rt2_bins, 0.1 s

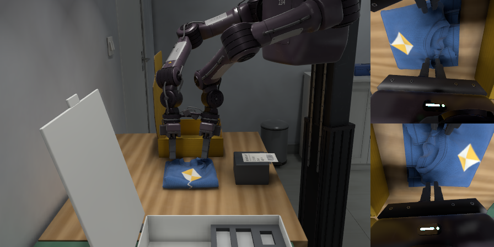R 506 -75 61, 8 19 -98, 12 97 20, 8. L 394 -33 61, 21 15 -97, -48 -85 -23, 13. Base. Camera 813 1104 554, -28 -91 -29, -95 30 -3

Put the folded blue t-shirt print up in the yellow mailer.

0 129 132 128 123 131 126 240 130 131 128 122 129 130 236 128 128 128
